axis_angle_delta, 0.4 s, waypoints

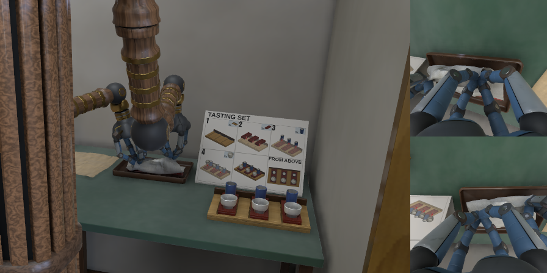R 648 -218 99, 4 -2 -100, 70 71 1, 0, tips 0 -4 177, 13 -1 169, 4 16 175, -11 6 178. L 636 -74 66, 5 -31 -95, -71 66 -26, 8, tips 0 19 175, 14 0 177, 4 -10 173, -4 4 181. Base. Camera -776 -558 617, 95 14 -28, 17 -98 6

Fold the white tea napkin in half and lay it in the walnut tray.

right position: 2.6 0.2 -1.1; rotation: 0.76 0.65 -0.04 0.2; gripper: 0.0; thumb: 0.0 2.5 -1.9; index: -1.4 0.1 -0.9; middle: -0.4 -3.1 -2.2; ring: 3.8 -0.6 -3.1
left position: 1.3 0.3 -0.4; rotation: 0.06 0.94 -0.33 1.9; gripper: 0.0; thumb: 0.0 -1.8 -1.2; index: -3.4 0.0 -2.5; middle: -0.4 2.6 -2.0; ring: 4.5 -0.4 -3.4
base: 0.0 0.0 0.0
